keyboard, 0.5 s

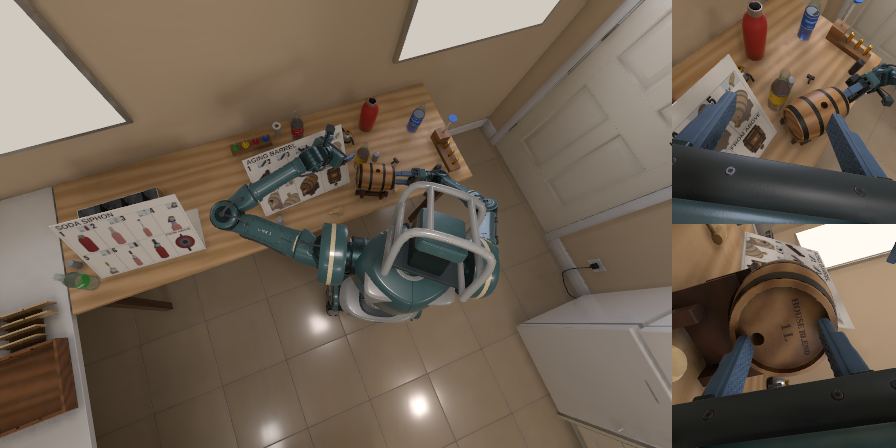R 351 1268 610, -100 0 0, 0 -100 3, 65. L 89 1001 592, 49 65 58, 77 0 -64, 91. Base. Camera 1380, 7 95 29, 100 -7 0

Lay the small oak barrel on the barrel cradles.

R> d1 f3 z8
